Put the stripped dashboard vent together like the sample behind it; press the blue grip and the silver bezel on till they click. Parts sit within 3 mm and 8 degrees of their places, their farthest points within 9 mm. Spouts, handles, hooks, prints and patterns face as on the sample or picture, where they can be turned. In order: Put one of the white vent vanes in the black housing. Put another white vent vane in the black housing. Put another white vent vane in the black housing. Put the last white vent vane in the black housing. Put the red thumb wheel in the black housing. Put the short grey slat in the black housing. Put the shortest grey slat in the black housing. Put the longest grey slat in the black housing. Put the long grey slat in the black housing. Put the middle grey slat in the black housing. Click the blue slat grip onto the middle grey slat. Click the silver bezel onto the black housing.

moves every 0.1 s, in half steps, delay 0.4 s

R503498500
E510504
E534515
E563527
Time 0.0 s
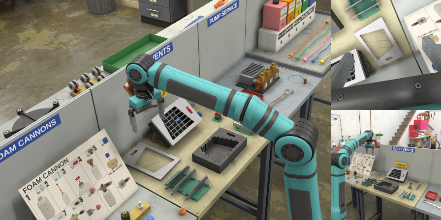C535 R468726559500600500421500439110

E582535
E579533
E555523
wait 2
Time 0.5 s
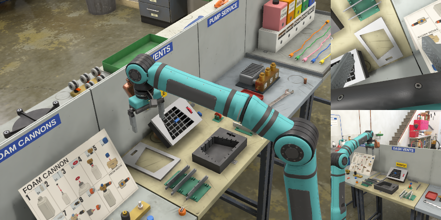C535 R468726559500600500421500439110

hold
hold
hold
hold
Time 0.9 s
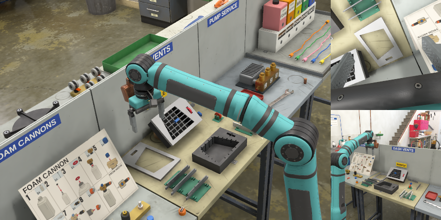C535 R468726559500600500421500439110

R523506515500498500460
R544516534500498500460
R570528557500496500460
R584536571500494500460
R594542578500492500460
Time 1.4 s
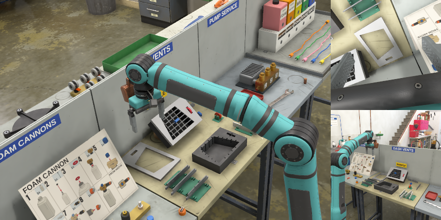C535 R468726559500600500421500439109

R597544581502492501474
R597544580502494501500
R597544580502494501500
R595542580500494500500
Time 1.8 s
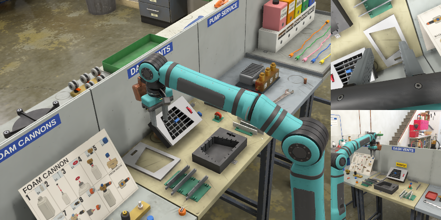C535 R480732570500600500423500437031

R594542580501492498500
R595542580501492499500
R597544581501494499500
R596544582501494499500
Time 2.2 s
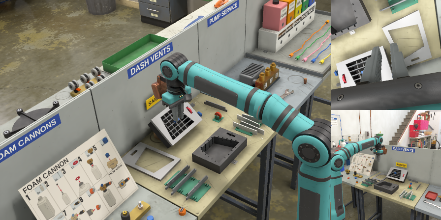C535 R497740584499600499425499434016

R593544582501494499500
R594544581501492499500
R595544581501492499500
R595544580503492500500
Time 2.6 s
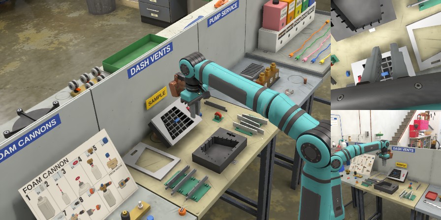C535 R514749599500600499428499430016

R594544579503494500500
R593544580500494500500
R594544579500494500500
R593542580501492499500
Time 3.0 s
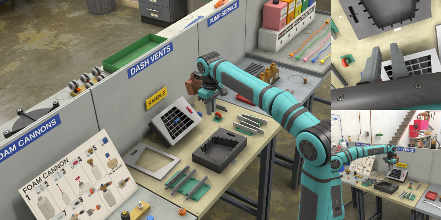C535 R533758616500600499432499427016

R590540575502494499500
R575534562502494499500
R555526548
R530512527
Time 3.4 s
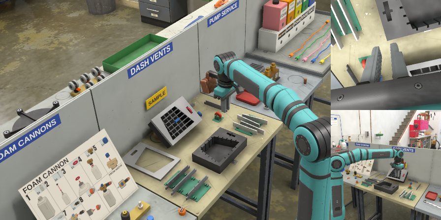C535 R548766629499600499435499424016

hold
hold
hold
hold
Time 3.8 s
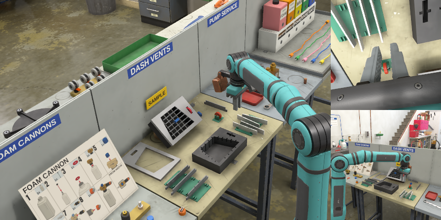C535 R562772640499600499437499422016

R500498497
hold
R499496496
hold
R499496496
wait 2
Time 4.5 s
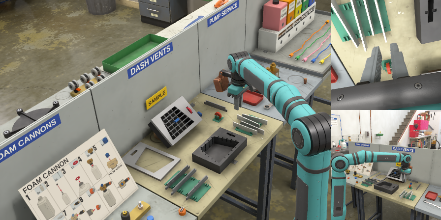C535 R562772641500600500437500422016

R511514491
R521534485
R534560478
R538572477
R530570480
